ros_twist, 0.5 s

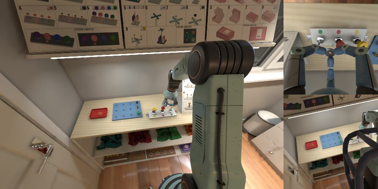R 432 -219 100, 2 1 -100, 72 69 2, 22, tips 0 -21 132, 16 8 132, -16 9 132. Base. Head -25 42. Camera 47 174 666, 67 -31 -67, -42 -91 0

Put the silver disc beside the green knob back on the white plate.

twist: {linear: {x: -0.022, y: -0.063, z: -0.041}, angular: {x: 0.00, y: 0.01, z: -0.02}}
gripper: {position: 0.007}
thumb: {thumb_x: 0.000, thumb_y: 0.000, thumb_z: 0.000}
index: {index_x: 0.000, index_y: 0.000, index_z: 0.000}
middle: {middle_x: 0.000, middle_y: 0.000, middle_z: 0.000}
cmd_vel: {linear: {x: 0.000, y: 0.000}, angular: {z: 0.000}}
head: {pan: 0.00, tilt: 0.00}
